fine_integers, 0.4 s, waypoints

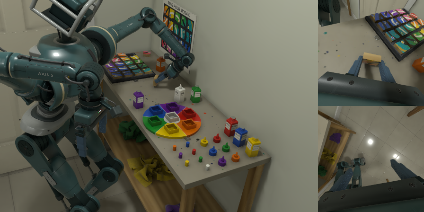R 361 -411 301, 0 0 -100, 0 -100 0, 110. L 269 498 51, -72 -3 -70, -6 100 1, 47. Base. Camera 755 -1108 923, -24 81 -53, 94 32 7
36086,-41094,30054,-31412,-1,-3,11000,26924,49801,5144,763,-23388,158,4693,0,0,0

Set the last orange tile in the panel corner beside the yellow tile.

36088,-41098,30052,-31412,-1,-3,11000,27247,49719,7167,798,-24776,158,3902,0,9,2
